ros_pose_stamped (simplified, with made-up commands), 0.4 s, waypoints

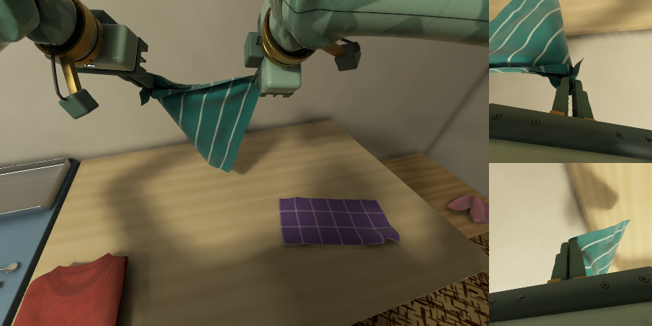R 582 -30 1143, 75 17 -64, -65 -2 -76, 2. L 572 184 1143, 73 -13 -67, 18 98 0, 7. Base. Head 0 42. Camera 192 0 1285, 74 0 -67, 0 -100 0
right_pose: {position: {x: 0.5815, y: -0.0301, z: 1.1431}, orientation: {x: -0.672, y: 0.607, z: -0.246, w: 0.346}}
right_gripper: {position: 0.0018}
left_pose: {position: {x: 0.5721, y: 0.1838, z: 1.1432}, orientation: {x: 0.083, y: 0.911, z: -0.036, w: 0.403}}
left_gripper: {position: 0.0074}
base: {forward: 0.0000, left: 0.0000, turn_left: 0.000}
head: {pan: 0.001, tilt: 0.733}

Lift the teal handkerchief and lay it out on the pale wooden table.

right_pose: {position: {x: 0.5792, y: -0.0297, z: 1.1916}, orientation: {x: -0.671, y: 0.604, z: -0.249, w: 0.349}}
right_gripper: {position: 0.0030}
left_pose: {position: {x: 0.5691, y: 0.1840, z: 1.1920}, orientation: {x: 0.083, y: 0.910, z: -0.036, w: 0.404}}
left_gripper: {position: 0.0045}
base: {forward: -0.0001, left: 0.0000, turn_left: 0.000}
